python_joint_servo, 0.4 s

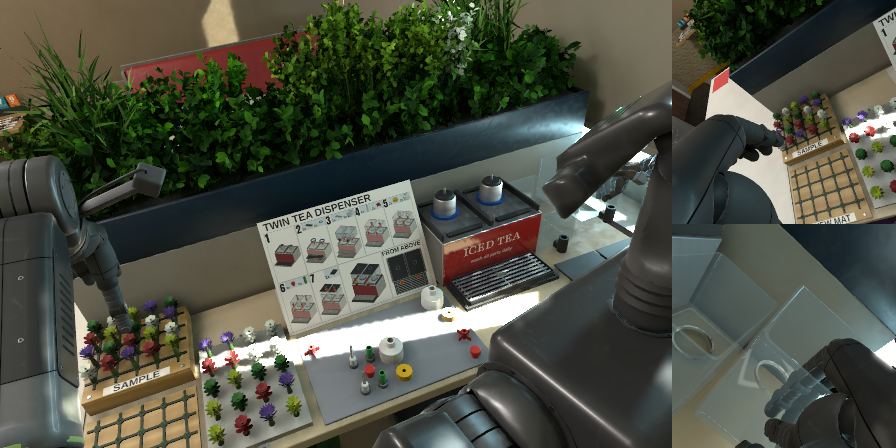R joints 43 78 -56 43 141 -39 -65, 446 -729 931, 26 -1 -97, 96 -4 26, 0, tips 16 37 124, 23 51 126, 4 50 124, -12 48 122, -27 50 110. L joints 9 113 22 94 110 -81 12, 377 460 1314, 0 0 -100, -100 0 0, 96, tips 15 12 123, 21 -106 124, 4 -106 125, -13 -107 122, -28 -104 102. Torso joints 345. Base. Camera -143 393 1670, 74 -36 -56, -51 -85 -13
right.servo_j([0.743, 1.364, -0.970, 0.753, 2.466, -0.682, -1.131])
right.gripper.move(0.000)
right.move_thumb(0.016, 0.037, 0.124)
right.move_index(0.023, 0.051, 0.126)
right.move_middle(0.004, 0.050, 0.124)
right.move_ring(-0.012, 0.048, 0.122)
right.move_little(-0.027, 0.050, 0.110)
left.servo_j([0.164, 1.974, 0.383, 1.634, 1.920, -1.413, 0.209])
left.gripper.move(0.096)
left.move_thumb(0.015, 0.012, 0.123)
left.move_index(0.021, -0.106, 0.124)
left.move_middle(0.004, -0.106, 0.125)
left.move_ring(-0.013, -0.107, 0.122)
left.move_little(-0.028, -0.104, 0.102)
torso.move(0.345)
base.move(0.000, 0.000, 0.000)

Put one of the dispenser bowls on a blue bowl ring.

right.servo_j([0.920, 1.493, -0.952, 0.960, 2.167, -0.743, -0.792])
right.move_thumb(0.017, 0.058, 0.116)
right.move_index(0.020, 0.039, 0.121)
right.move_middle(0.004, 0.046, 0.122)
right.move_ring(-0.012, 0.044, 0.120)
right.move_little(-0.027, 0.048, 0.109)
left.servo_j([0.166, 1.973, 0.382, 1.634, 1.919, -1.414, 0.209])
